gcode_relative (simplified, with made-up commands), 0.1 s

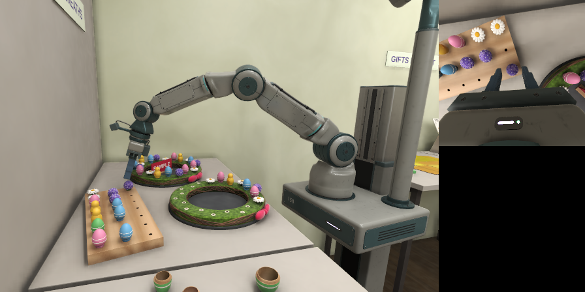R 727 -258 87, 30 -4 -95, -13 -99 0, 44. Base. Camera 753 641 358, -37 -91 -19, -93 37 3

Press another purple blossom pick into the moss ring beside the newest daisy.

G4 P0
